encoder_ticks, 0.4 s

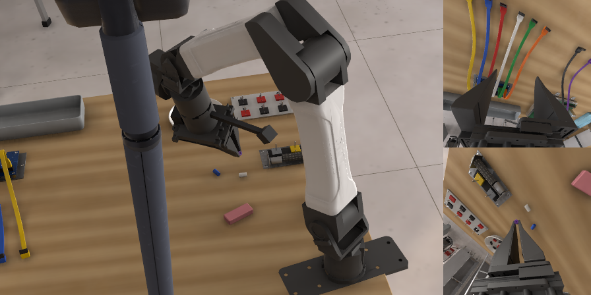R joints 30 9 114 51 109 -21, 340 -219 51, 25 -24 -94, -72 60 -34, 7. L joints 2 24 77 79 92 -1, 396 297 113, 1 4 -100, 4 100 4, 75. Camera -633 54 925, 74 -19 -65, -31 -95 -8
2392,2152,3341,2633,3291,1811,7,2067,2320,2926,2943,3095,2042,75

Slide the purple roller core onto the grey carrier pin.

2343,2370,3143,2870,3374,1631,0,2067,2320,2926,2943,3095,2042,75
